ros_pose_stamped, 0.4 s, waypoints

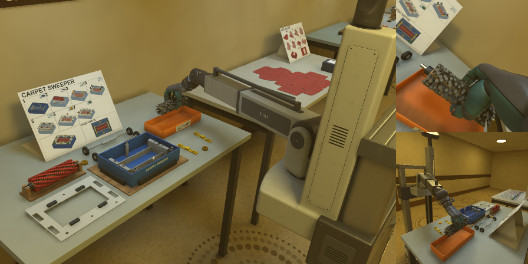R 852 -213 119, 16 0 -99, 99 3 16, 51, tips 15 13 123, 21 78 123, 4 79 123, -13 79 119, -28 76 107. Base. Camera -285 1101 912, 52 -71 -48, -78 -62 8
pose: {position: {x: 0.8518, y: -0.2126, z: 0.1193}, orientation: {x: 0.696, y: 0.714, z: 0.057, w: 0.059}}
gripper: {position: 0.0509}
thumb: {thumb_x: 0.0154, thumb_y: 0.0127, thumb_z: 0.1225}
index: {index_x: 0.0207, index_y: 0.0784, index_z: 0.1229}
middle: {middle_x: 0.0037, middle_y: 0.0788, middle_z: 0.1232}
ring: {ring_x: -0.0128, ring_y: 0.0791, ring_z: 0.1191}
little: {little_x: -0.0279, little_y: 0.0757, little_z: 0.1072}
base: {forward: 0.0000, left: 0.0000, turn_left: 0.000}

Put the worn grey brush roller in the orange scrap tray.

pose: {position: {x: 0.8579, y: -0.2294, z: 0.0908}, orientation: {x: 0.696, y: 0.713, z: 0.059, w: 0.063}}
gripper: {position: 0.0361}
thumb: {thumb_x: 0.0124, thumb_y: 0.0347, thumb_z: 0.1176}
index: {index_x: 0.0202, index_y: 0.0645, index_z: 0.1221}
middle: {middle_x: 0.0040, middle_y: 0.0714, middle_z: 0.1218}
ring: {ring_x: -0.0125, ring_y: 0.0774, ring_z: 0.1196}
little: {little_x: -0.0278, little_y: 0.0743, little_z: 0.1073}
base: {forward: 0.0000, left: -0.0002, turn_left: 0.000}
